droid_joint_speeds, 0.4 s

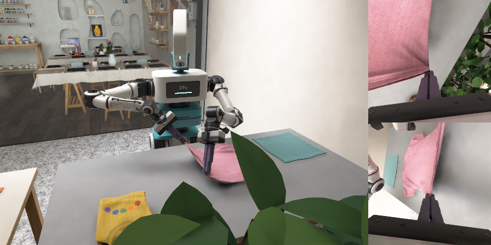R joints 91 58 -96 127 103 -47 57, 371 -55 892, 5 65 -76, 11 -76 -64, 3. L joints 61 5 -46 76 34 -81 162, 660 -17 890, 55 -28 -79, 79 48 38, 3. Torso joints 283. Base. Camera 1498 -323 1478, -90 22 -38, 24 97 0

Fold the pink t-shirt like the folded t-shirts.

[-0.12, 0.19, -0.10, -0.08, -0.04, -0.09, -0.30, 0.98, -0.03, -0.27, -0.09, -0.41, -0.09, 0.27, -0.10, 0.99, 0.001, 0.000, 0.000, 0.000]
